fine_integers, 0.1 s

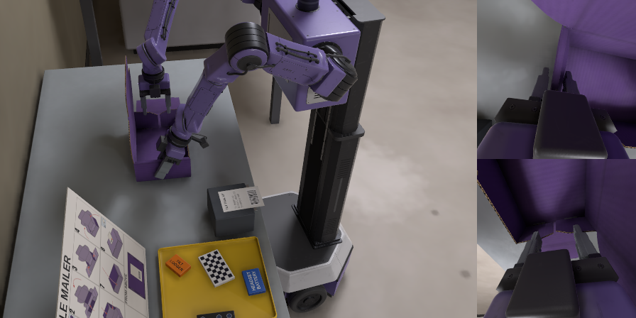R 491 -110 83, 1 0 -100, 99 -14 1, 65. L 530 125 37, 46 -5 -89, -13 -99 -1, 31. Base. Camera 664 1268 1147, -23 -69 -68, -95 30 2
49116,-11010,8284,23625,20612,94,6533,52964,12517,3672,30258,-2102,7437,3112,0,0,0

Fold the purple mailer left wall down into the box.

49228,-11064,7562,23670,20646,-45,6563,53086,12845,2957,30287,-2126,7549,1812,-1,-1,2
